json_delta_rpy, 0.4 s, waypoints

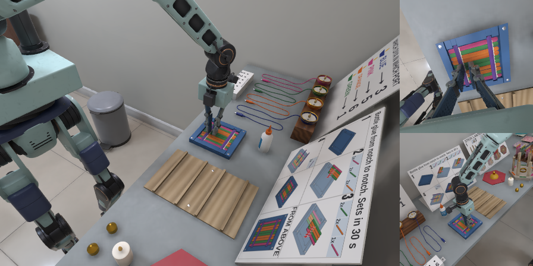R 431 402 36, 0 -1 -100, 99 13 0, 14. Base. Camera 762 -125 606, -42 58 -69, 79 61 3

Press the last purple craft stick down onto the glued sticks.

{"arm": {"position": {"x": 0.0, "y": 0.8, "z": 102.9}, "rotation": {"roll": -0.1, "pitch": -0.1, "yaw": 0.0}}, "base": {"forward": 0.0, "left": -0.1, "turn_left": 0.0}}
